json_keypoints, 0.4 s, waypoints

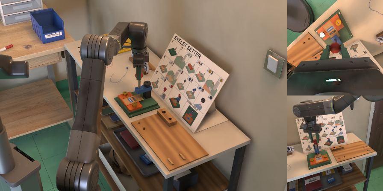R 660 221 162, -1 0 -100, 80 60 -1, 34. Base. Camera -492 -709 1136, 63 50 -59, 62 -79 0
{"arm": {"points": [660.8, 221.8, 281.5, 638.3, 205.0, 161.7, 681.6, 237.6, 161.3]}, "base": [0.0, 0.0, 0.000]}

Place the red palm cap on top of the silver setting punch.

{"arm": {"points": [661.9, 222.1, 278.3, 643.8, 208.9, 158.4, 679.0, 235.4, 158.2]}, "base": [-0.1, -0.1, 0.000]}
